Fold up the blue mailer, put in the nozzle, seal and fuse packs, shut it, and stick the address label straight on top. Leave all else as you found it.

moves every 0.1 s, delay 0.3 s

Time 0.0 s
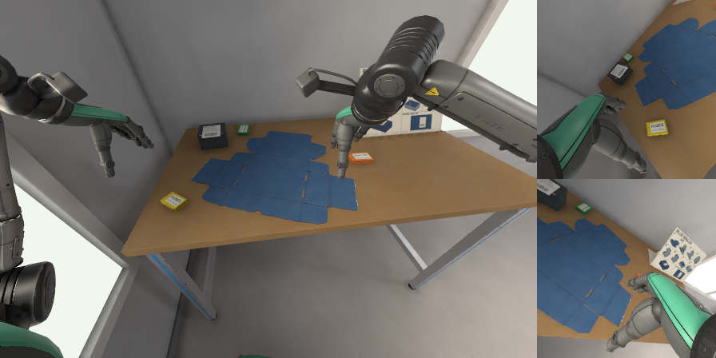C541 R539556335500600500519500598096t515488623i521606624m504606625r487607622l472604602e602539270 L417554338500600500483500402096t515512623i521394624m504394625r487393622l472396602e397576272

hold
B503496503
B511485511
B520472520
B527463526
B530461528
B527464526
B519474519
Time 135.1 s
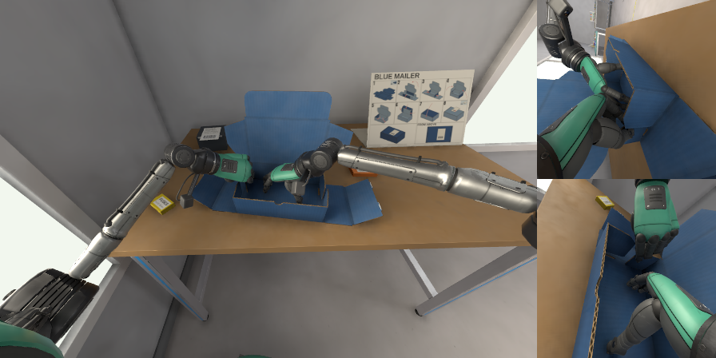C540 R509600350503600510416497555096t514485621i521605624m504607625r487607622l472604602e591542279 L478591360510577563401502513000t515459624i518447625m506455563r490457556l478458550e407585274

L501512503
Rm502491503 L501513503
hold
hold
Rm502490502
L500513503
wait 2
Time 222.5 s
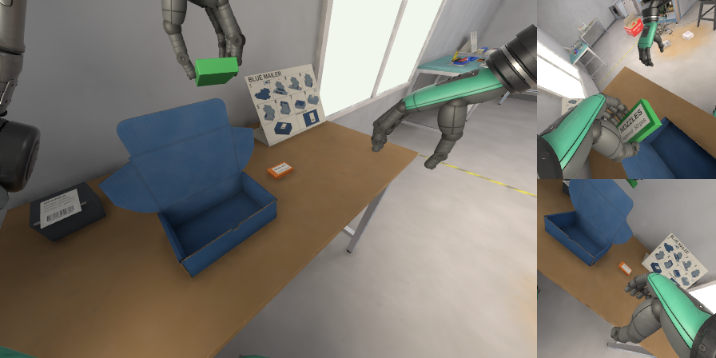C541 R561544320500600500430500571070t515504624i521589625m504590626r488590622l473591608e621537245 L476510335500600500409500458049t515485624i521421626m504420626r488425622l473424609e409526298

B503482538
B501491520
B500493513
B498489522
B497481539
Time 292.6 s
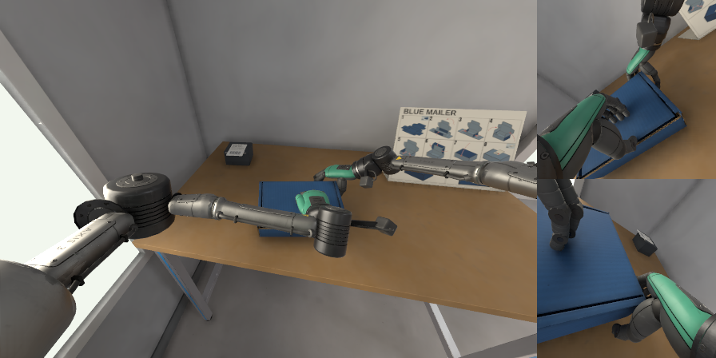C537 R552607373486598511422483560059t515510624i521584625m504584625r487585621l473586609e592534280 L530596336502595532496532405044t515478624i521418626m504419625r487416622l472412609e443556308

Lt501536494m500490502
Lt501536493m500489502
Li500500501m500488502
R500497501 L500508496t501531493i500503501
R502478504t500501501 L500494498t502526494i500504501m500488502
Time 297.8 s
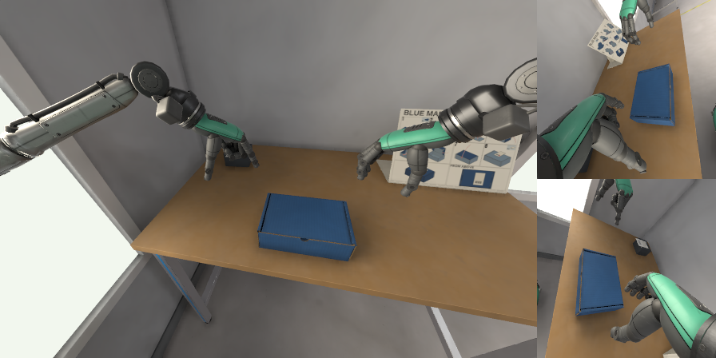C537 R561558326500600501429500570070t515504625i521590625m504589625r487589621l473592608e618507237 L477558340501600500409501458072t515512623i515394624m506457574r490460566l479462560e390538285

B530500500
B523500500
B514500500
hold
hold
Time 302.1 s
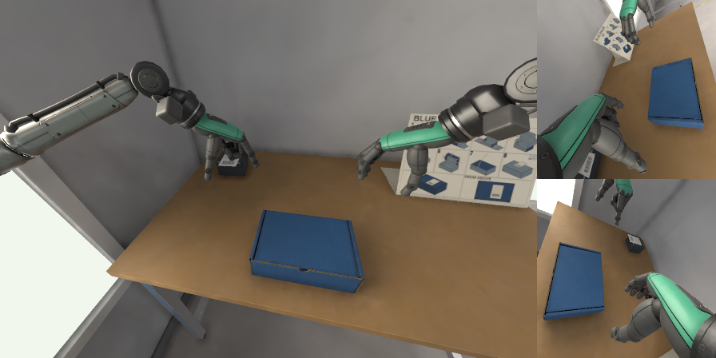C537 R561558326500600500429500570070t515504625i521590625m504589625r487589621l473592608e618507237 L477558340501600500409501458072t515512623i515394624m506457574r490460566l479461560e390538285

L489510519509489493500t500488500i500512500
L489510518509489494500t500490500i500511500
L489511519509489494500t500489500i500513500
L490511519509489494500t500487500i500512500
L490511519509489494500t500489500i500507500
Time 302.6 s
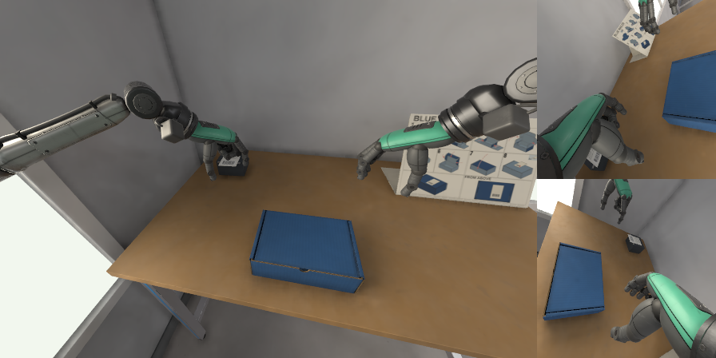C537 R561558326500600500429500570070t515504625i521590625m504589625r487589621l473592608e618507237 L473562349509599513418514445050t515500624i515413625m506457574r490460566l479461560e386539280

L490511519509489493500t500490500i500505500
L490511519509489493500t500491500
L490511519509489494500t500493499i501510498m500500499r500500499l500500499
L490511519509488494500t500501500i500502500m500500501r500500499l501500500
L490511519509488494500t500498500r499500500
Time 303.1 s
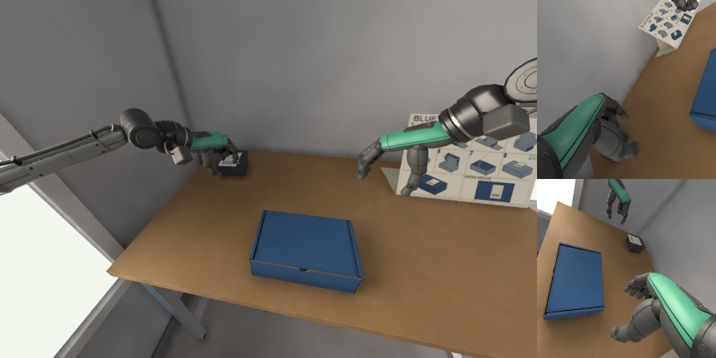C537 R561558326500600500429500570070t515504625i521590625m504589625r487589621l473592608e618507237 L468568359515594530432532434027t515484625i515426625m506457574r490460566l479461560e382541273

L490511519509489494500t501488498i501510498m500500499r500500499l500500499
L490511519509489494500t500498500i499499500m500499500r500500501l500500501
L490511519509489494500t500501500l500500501
L491511519509489494500r500500501l500500501
L490511520509489494500
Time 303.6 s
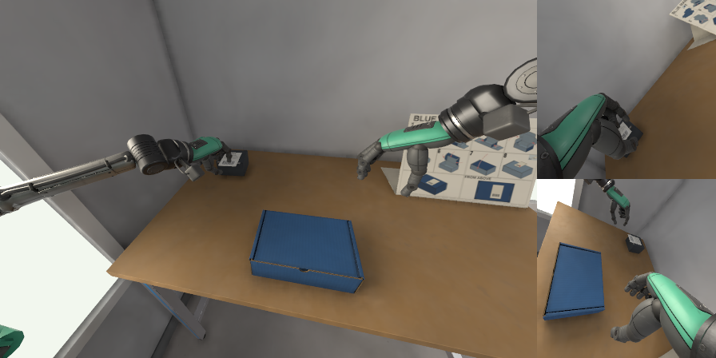C537 R561558326500600500429500570070t515504625i521590625m504589625r487589621l473592608e618507237 L462573370517586547450549429013t516474624i516434624m506457573r490460565l479461559e381543271

L490511520509489494500
L491511520509488494500
L491511520510488493500e509520506
L491511520510488493500
L491511519509489494500
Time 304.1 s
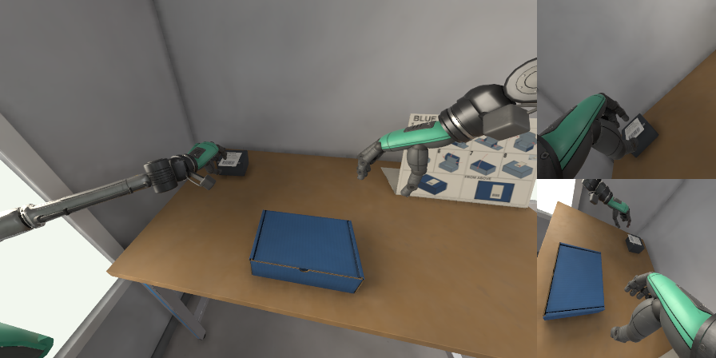C537 R561558326500600500429500570070t515504625i521590625m504589625r487589621l473592608e618507237 L457579380515576563470564429021t515478624i515429625m506456574r490460566l478461560e382550272

L491513519509489494500t500497500i500502500
L493519518510492495500t500491499i501508499m500500499r500500499l501500499
L496528516511495497500t500498500i500501500m500501500r500500499l501500500
L499535515512497498500t500491498i501509498m500500499l501500499e522533503
L501537513511498498500t500503501i500498501m500500501r500500501e524531504
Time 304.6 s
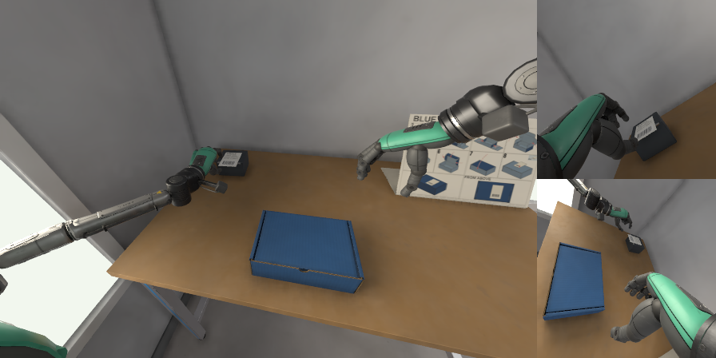C537 R561558326500600500429500570070t515504625i521590625m504589625r487589621l473592608e618507237 L452585391510564577491577437019t515477624i515429625m506456574r490460566l478461560e388562275

L502525507507500499500
L501509502i499495501
Lt500502500
hold
hold
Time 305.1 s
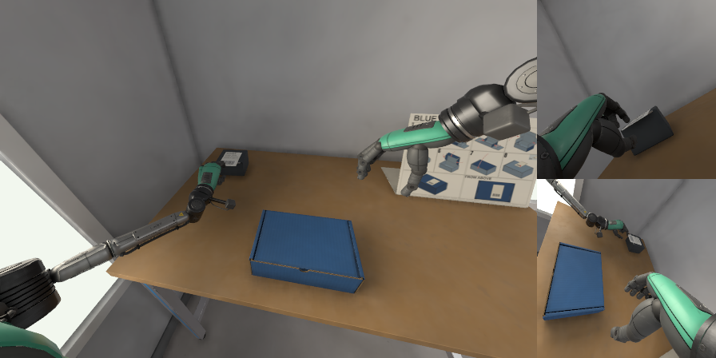C537 R561558326500600500429500570070t515504625i521590625m504589625r487589621l473592608e618507236 L452599397509551586495586450015t515475624i516432626m506456574r490460566l479461559e398576276

hold
hold
L500499501
hold
L500499500
hold
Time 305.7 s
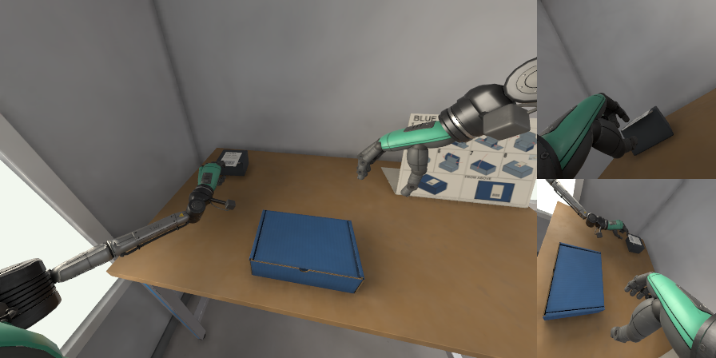C537 R561558326500600500429500570070t515504625i521590625m504589625r487589621l473592608e618507237 L452600397509551586495586450017t515476624i515431625m506456574r490460566l479461559e398576277

hold
L501500509t500497500i500503500r500500499
L501501518501501500500t501488497i501511497m500500498r500500498l500500499
L502501523t500496499i500504499m500500499r500500499l500500501
L502501523500502500500t500501500i500499500m500500501l500500501
L502500523t499506502i499495502m500500501r500500501
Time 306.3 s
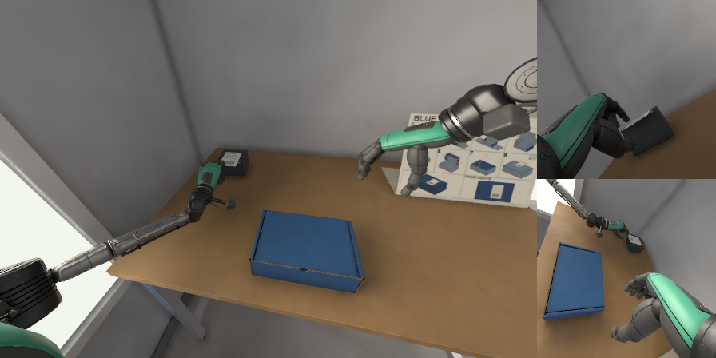C537 R561558326500600500429500570070t515504625i521590625m504589625r487589621l473592608e618507237 L452599398509551586495586450016t515475624i515431625m506456574r490460566l479461559e399576277

L501500521500502500500m500500501
L501500513
L500500505
hold
hold
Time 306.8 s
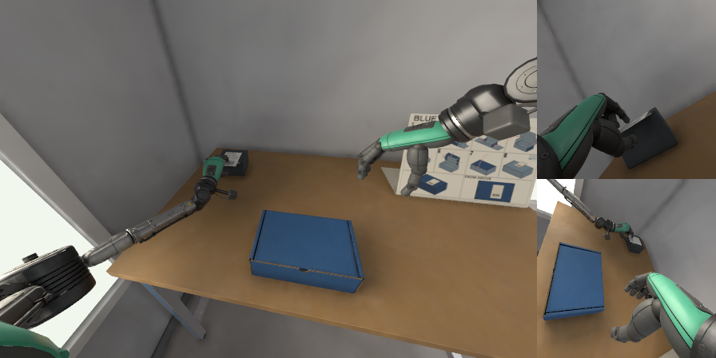C537 R561558326500600500429500570070t515504625i521590625m504589625r487589621l473592608e618507237 L453600410512550586494587450014t515474624i515433626m506456574r490460566l479461560e407578284

Lt500493500i500506500
hold
Lt500493500i500506500
Lt500494500i501507500
Lt500495500i501506500
Lt500495500i501507500
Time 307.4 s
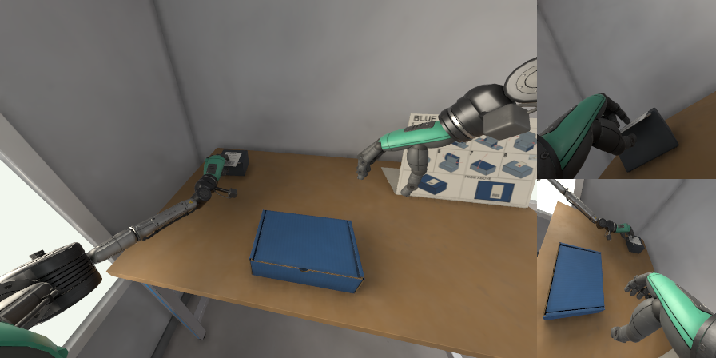C537 R561558326500600500429500570070t515504625i521590625m504589625r487589621l473592608e618507237 L453600412512550586494587450008t515470625i515437626m506456574r490460566l479461560e408578285

Lt500495500i500501499
Lt500495500
Lt500497500i500504499
Lt501494498i502512498m500500499r500500499l500500499
Lt501492496i502516496m500500497r500500497l500500497
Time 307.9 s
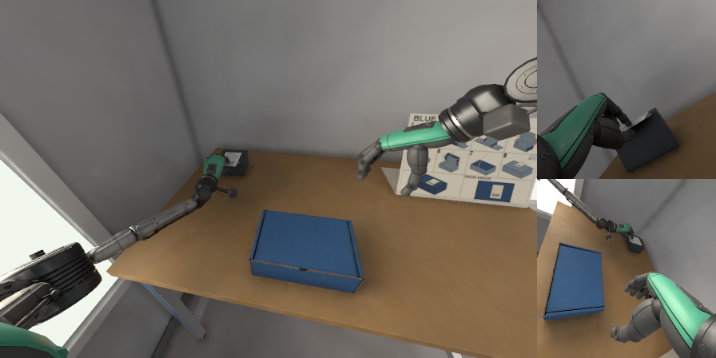C537 R561558326500600500429500570070t515504625i521590625m504589625r487589621l473592608e618507237 L453600412512550586494587450000t515462625i516442627m506456574r490460566l479461560e408578285

Lt501492496
Lm500500497r500500497
L500499500t501492497i503514495m500500497r500500497l501499498
L500493501t501491497i503515494m500500497l501499498
L500487502t501490497i503515494m500500497r500500497l501499498
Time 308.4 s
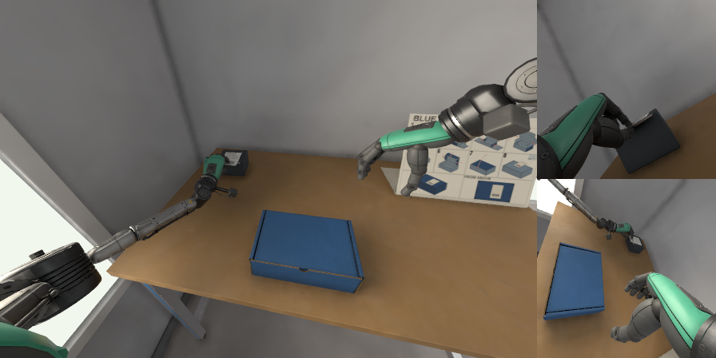C537 R561558326500600500429500570070t515504625i521590625m504589625r487589621l473592608e618507237 L453599412512550586494587451000t515458623i516444626m506456572r490460564l479461557e408578285

L501483502t501489496i502515494m500500497r500500497l500500498
L501479503503500500500
L500476504505500500500t501488495i501507497m500500497r500499498l500500498e499493504
L501478504506500499500t502486494i501509496m500500497r500499498l500499498e500494504
L500477504507500499500
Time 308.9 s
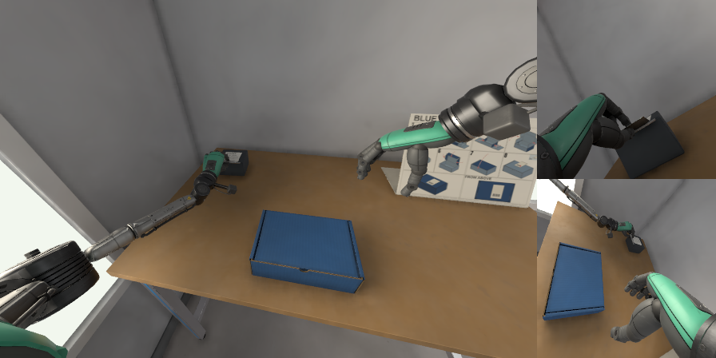C537 R561558326500600500429500570070t515504625i521590625m504589625r487589621l473592608e618507237 L453596412512551585494586450000t515461624i518450625m506456568r490460560l479460555e407577285

L500478504507500499500
L500475504506500499500t502487496i502511496m500499498r499499499l500499499
L501471503505500499500
L500466501504500500500
L500463500503500500500t503488495r500498499
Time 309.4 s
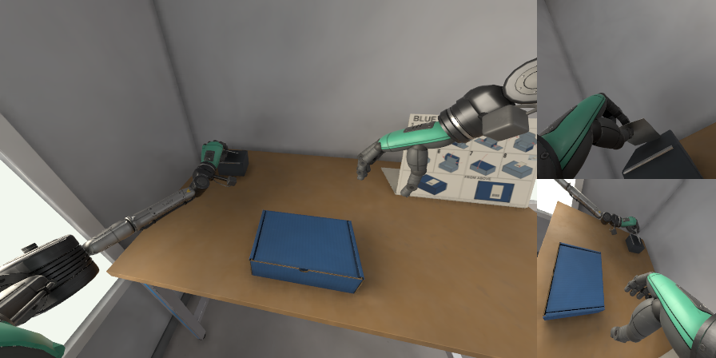C537 R561558326500600500429500570070t515504625i521590625m504589625r487589621l473592608e618507237 L453585414512542590494591458000t515458623i517448625m506456564r490459557l478459552e407574287

L500462500502500500500
L501470500502500500500
L500485499
hold
L499500500
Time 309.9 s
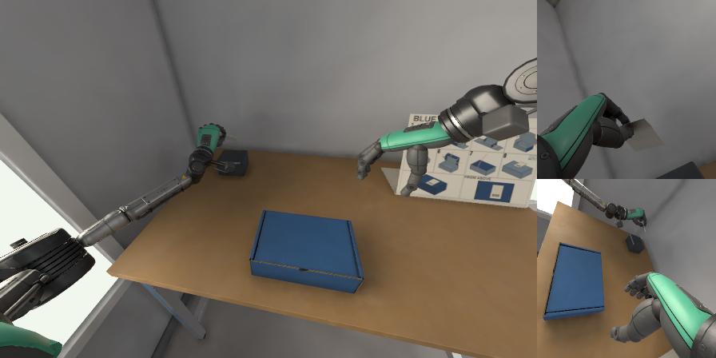C537 R561558326500600500429500570070t515504625i521590625m504589625r487589621l473592608e618507237 L453567415512535593495594465000t515458624i517448625m506455562r490457556l478458551e406571288

hold
B497500500
B487499500
B472497500
B458495500
